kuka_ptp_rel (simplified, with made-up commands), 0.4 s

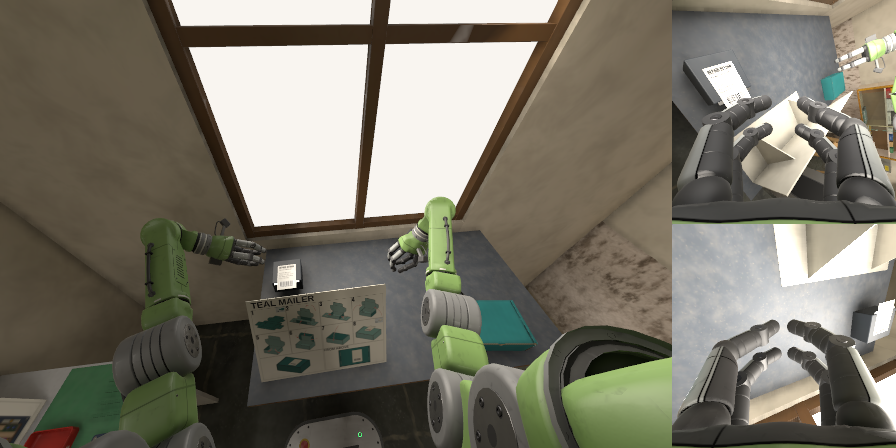R joints 21 14 51 37 78 -145 -41, 548 -294 210, -6 36 -93, 12 93 35, 8, tips 19 -12 147, 18 12 146, -18 11 147, -18 -11 147. L joints 20 9 71 17 99 -131 106, 582 175 301, 9 -77 -64, -40 -61 68, 27, tips 18 22 146, 18 -22 147, -18 -22 147, -18 22 147. Torso joints 817. Base. Camera 116 -12 886, 70 -10 -71, -14 -99 0

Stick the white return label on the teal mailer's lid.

R: PTP_REL {A1 -0.02, A2 0.27, A3 -0.33, A4 -0.05, A5 -0.14, A6 0.16, A7 -0.13}
R: GRIP(7.5)
L: PTP_REL {A1 5.22, A2 -13.92, A3 -3.93, A4 3.79, A5 1.80, A6 19.98, A7 -3.95}
L: GRIP(27.2)
